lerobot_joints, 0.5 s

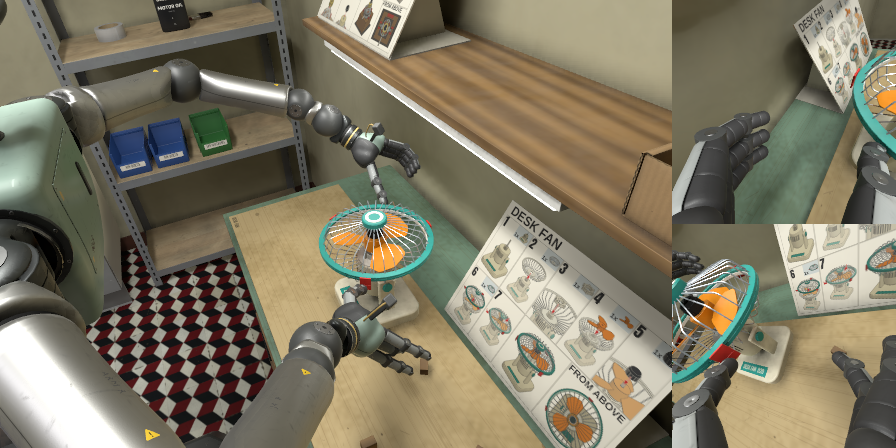R joints 87 67 -125 125 3 -25 -159, 549 -166 178, 68 48 -56, 27 -87 -42, 109, tips 0 -63 145, 23 103 129, 0 63 146, -23 102 129. L joints 83 44 -101 75 -16 13 150, 776 158 237, 57 -63 -52, -82 -50 -29, 102, tips 0 96 133, 23 -25 146, 0 -24 147, -23 -25 147. Torso joints 803. Base. Camera 310 -695 850, 24 75 -61, 92 -37 -10
{"right_j1.pos": 86.8, "right_j2.pos": 66.8, "right_j3.pos": -124.6, "right_j4.pos": 124.6, "right_j5.pos": 3.4, "right_j6.pos": -25.1, "right_j7.pos": -159.4, "right_grip.pos": 86, "right_thumb_x.pos": 0.0, "right_thumb_y.pos": -63.4, "right_thumb_z.pos": 144.8, "right_index_x.pos": 23.0, "right_index_y.pos": 102.5, "right_index_z.pos": 128.9, "right_middle_x.pos": 0.0, "right_middle_y.pos": 63.1, "right_middle_z.pos": 146.3, "right_ring_x.pos": -23.0, "right_ring_y.pos": 102.4, "right_ring_z.pos": 129.1, "left_j1.pos": 83.3, "left_j2.pos": 44.2, "left_j3.pos": -100.7, "left_j4.pos": 75.4, "left_j5.pos": -16.5, "left_j6.pos": 13.2, "left_j7.pos": 150.4, "left_grip.pos": 81, "left_thumb_x.pos": 0.0, "left_thumb_y.pos": 95.6, "left_thumb_z.pos": 132.9, "left_index_x.pos": 23.0, "left_index_y.pos": -24.7, "left_index_z.pos": 146.4, "left_middle_x.pos": 0.0, "left_middle_y.pos": -24.3, "left_middle_z.pos": 147.0, "left_ring_x.pos": -23.0, "left_ring_y.pos": -25.2, "left_ring_z.pos": 147.1, "t1.pos": 803.0, "forward.pos": 0.0, "left.pos": 0.0, "turn_left.pos": 0.0}

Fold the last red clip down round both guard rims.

{"right_j1.pos": 86.7, "right_j2.pos": 64.8, "right_j3.pos": -123.9, "right_j4.pos": 123.8, "right_j5.pos": 2.7, "right_j6.pos": -26.7, "right_j7.pos": -157.9, "right_grip.pos": 88, "right_thumb_x.pos": 0.0, "right_thumb_y.pos": -65.2, "right_thumb_z.pos": 144.9, "right_index_x.pos": 23.0, "right_index_y.pos": 102.3, "right_index_z.pos": 129.4, "right_middle_x.pos": 0.0, "right_middle_y.pos": 62.7, "right_middle_z.pos": 146.2, "right_ring_x.pos": -23.0, "right_ring_y.pos": 102.5, "right_ring_z.pos": 128.9, "left_j1.pos": 82.9, "left_j2.pos": 43.9, "left_j3.pos": -100.5, "left_j4.pos": 76.2, "left_j5.pos": -16.3, "left_j6.pos": 12.1, "left_j7.pos": 150.8, "left_grip.pos": 85, "left_thumb_x.pos": 0.0, "left_thumb_y.pos": 100.4, "left_thumb_z.pos": 129.0, "left_index_x.pos": 23.0, "left_index_y.pos": -25.3, "left_index_z.pos": 146.8, "left_middle_x.pos": 0.0, "left_middle_y.pos": -24.2, "left_middle_z.pos": 147.0, "left_ring_x.pos": -23.0, "left_ring_y.pos": -24.8, "left_ring_z.pos": 147.0, "t1.pos": 802.7, "forward.pos": 0.0, "left.pos": -0.1, "turn_left.pos": 0.0}
